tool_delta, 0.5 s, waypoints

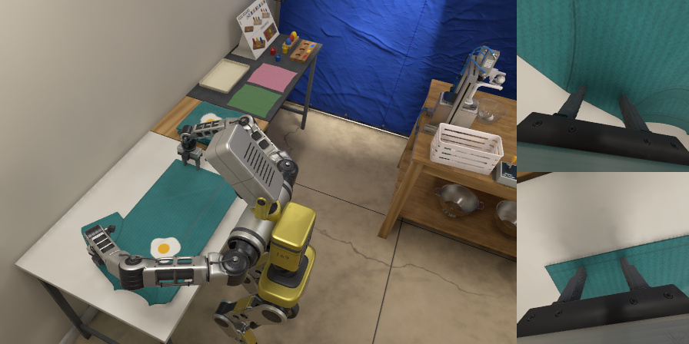R -274 1362 1311, 0 100 0, 91 0 -41, 62. L -524 1362 757, 0 100 0, 91 0 -41, 62. Base. Camera 1385, 3 73 68, 100 -4 0

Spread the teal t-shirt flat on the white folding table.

R499497510 L499500510 B500500500
